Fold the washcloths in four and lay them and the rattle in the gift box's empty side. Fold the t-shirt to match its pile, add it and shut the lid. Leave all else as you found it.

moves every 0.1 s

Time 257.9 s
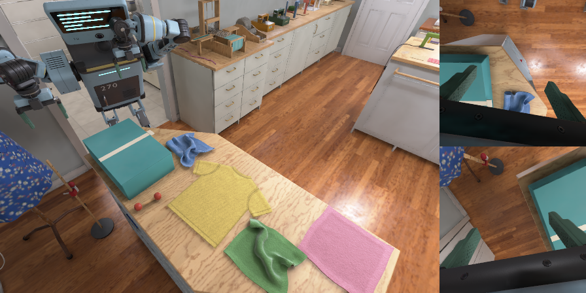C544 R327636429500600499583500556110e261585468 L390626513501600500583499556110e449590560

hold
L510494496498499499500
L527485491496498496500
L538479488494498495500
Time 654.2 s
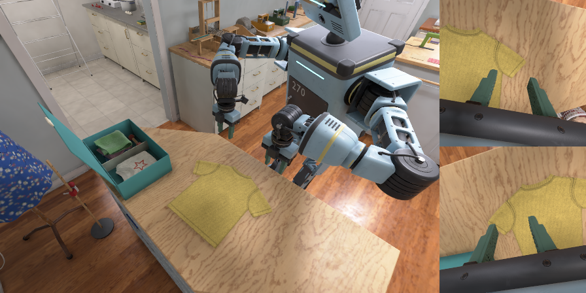C544 R506649426500600500569500427050e512589502 L549649381500600500569500428049e611600333

hold
R497508499500499500500 L497508501
R494517498 L495517501500499500500
R492527496500498500500 L492527501500498500500
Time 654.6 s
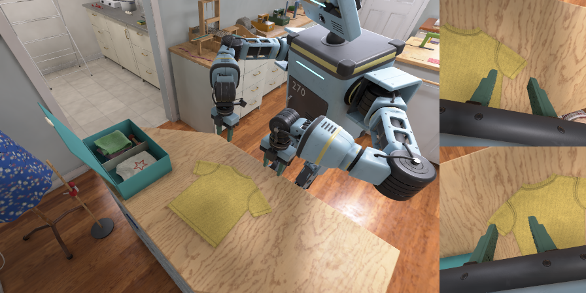C544 R504654425500600500570500428050e512591502 L548654381500600500570500429049e610602333

R489533494500497500500 L490534501500497500500
R489537495500497500500 L489537502500497500500
R488536495500497500500 L489536502499497500500
R488536495500497500500e505519489 L489536502499497500500
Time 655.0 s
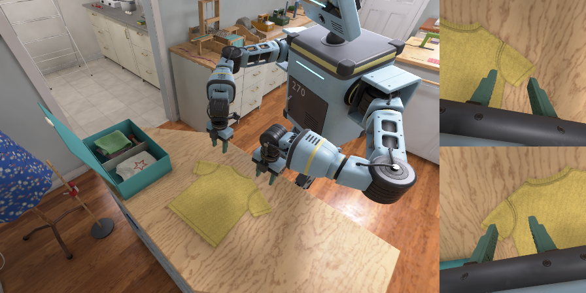C544 R499671423500600500573500432050e513601498 L543670382501600500573499432049e606609335

R488537495500497500500 L489537502500497501500
R489537495500497500500 L489537502500497501500e489514507
R489537495500497500500 L490537502e489514507
R491536496 L491536502500499500500e491515507
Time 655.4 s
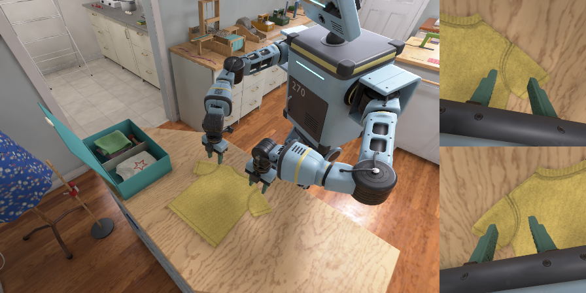C544 R494687421501600500576500435050e516611492 L538687383500600500576500434049e601616338

R494537498 L495537501500499500500
R496529498499500501500 L497529500
R498521498 L498521500
R499510499 L499511500
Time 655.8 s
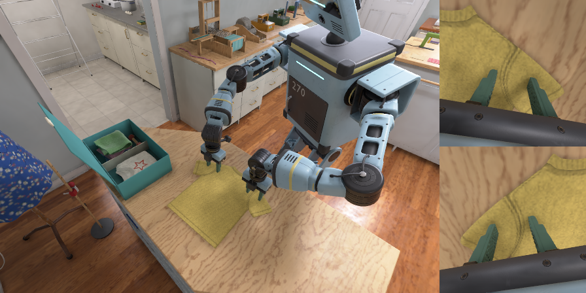C544 R492699420500600500576500435050e520619488 L537699384500600500576500435049e599622341

R500503500
hold
hold
R500501500 L500501500
R500502500
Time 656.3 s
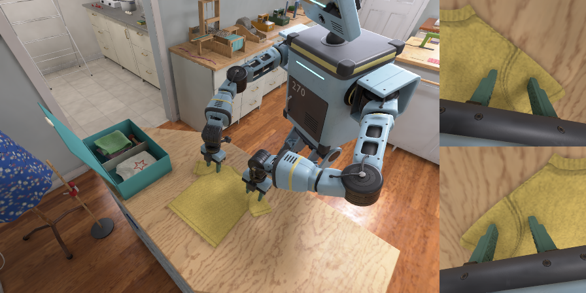C544 R492699420500600500576500435050e521620488 L537699384500600500576500435049e599623341

L500501500
hold
hold
R500501500 L500501500
R500502500 L500502500
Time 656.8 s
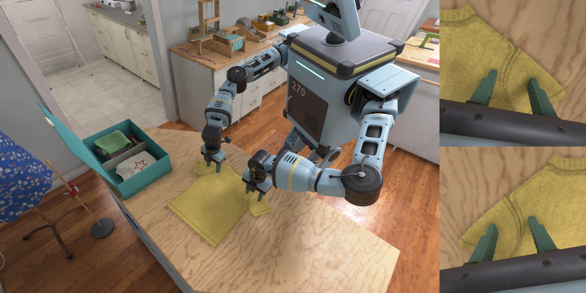C544 R492700420500600500576500435050e521620488 L537700384500600500576500435049e599623341

hold
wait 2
R500501500 L500501500
R500502500 L500502500
hold
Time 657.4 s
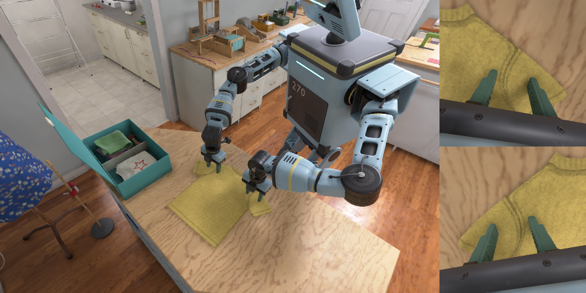C544 R492700420500600500576500435050e521621487 L537700384500600500576500435049e599623342

hold
R500502500 L500501500
R500503500 L500502500
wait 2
R503503502 L502502502
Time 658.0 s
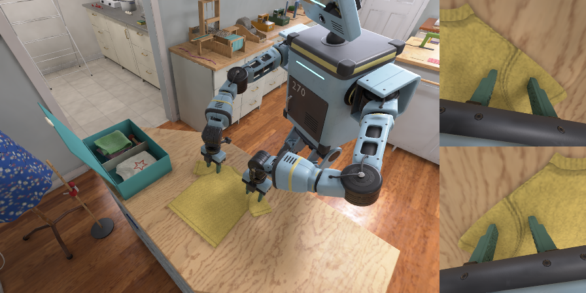C544 R492700420500600500576500435050e521621487 L537700384500600500576500435049e599623342

R506503505 L505502504500501500500
R509503508500501500500 L508501506
R511502510500502500500 L510501507500502499500
R512502511501502499500e492495512 L511502508
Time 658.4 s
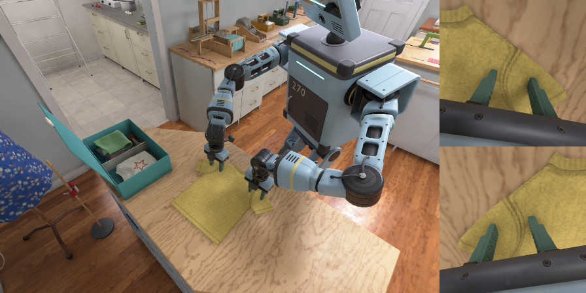C544 R496700423499600499575500434050e518620492 L539700386500600500575500434049e600624341

R511503511e493494511 L511501508500501500500
R512503511500501499500e494496512 L511501508500502500500
R513502512500502500500e494497513 L511502508
R513502511 L510501508500502500500
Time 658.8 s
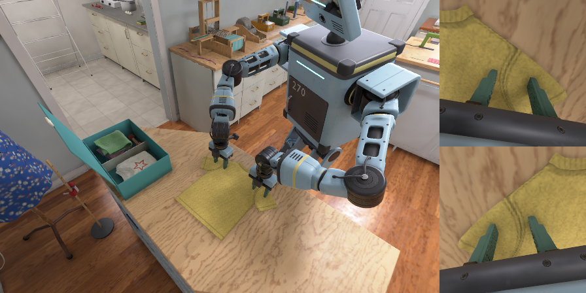C544 R502700428499600499573500432050e515617497 L544700390499600500573500432049e601624341

R512502511501502499500 L510501508
R512502511501502499500 L511501508500501499500
R512502511 L511501508500501499500
R512502511500501500500 L510501508500501500500
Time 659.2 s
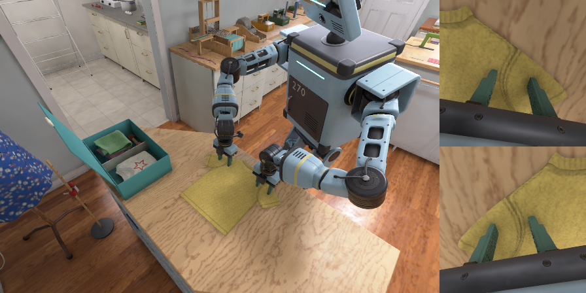C544 R507700432500600500572500431050e513616502 L549700393500600500572500430049e602624340

R512502510 L511501508500501500500
R513502510500501499500 L511501507e501499499
R513502510 L511501507500501499500
R513502510501501500500 L511501508
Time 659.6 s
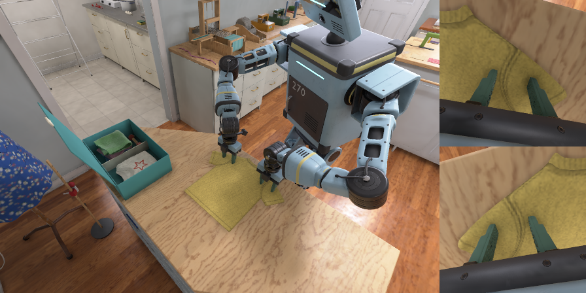C544 R512700436500600499571500430050e512615506 L554700396500600500571500429049e603624340

R513502511501502500500 L510501507500501500500
R513502511e497496507 L511501507
R512502510500501499500 L510501507500501500500
R510502508 L508501506
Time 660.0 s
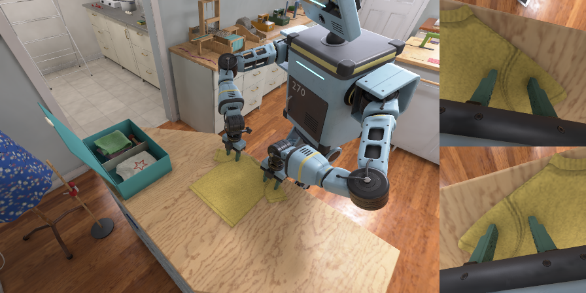C544 R517700440500600500570500428050e511614509 L558700399499600500570500428049e604625340

R508502506 L506501505500501499500
hold
R502502502 L501501501
hold
hold
